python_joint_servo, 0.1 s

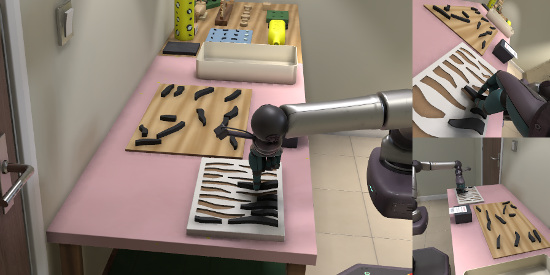R joints -82 58 -74 73 19 94 102, 459 276 51, 0 0 -100, 5 -100 0, 3, tips 15 35 124, 16 60 125, 6 45 63, -10 42 56, -22 42 51. Torso joints 468. Base. Camera 428 1575 774, 11 -90 -42, -99 -13 2
arm.servo_j([-1.434, 1.021, -1.285, 1.274, 0.330, 1.636, 1.789])
arm.gripper.move(0.003)
arm.move_thumb(0.015, 0.035, 0.124)
arm.move_index(0.016, 0.060, 0.125)
arm.move_middle(0.006, 0.045, 0.063)
arm.move_ring(-0.010, 0.042, 0.056)
arm.move_little(-0.022, 0.042, 0.051)
torso.move(0.468)
base.move(0.000, 0.000, 0.000)

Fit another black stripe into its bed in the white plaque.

arm.servo_j([-1.433, 1.026, -1.289, 1.271, 0.343, 1.642, 1.793])
arm.gripper.move(0.000)
arm.move_thumb(0.016, 0.043, 0.122)
arm.move_index(0.016, 0.053, 0.123)
arm.move_ring(-0.010, 0.042, 0.057)
arm.move_little(-0.021, 0.041, 0.051)
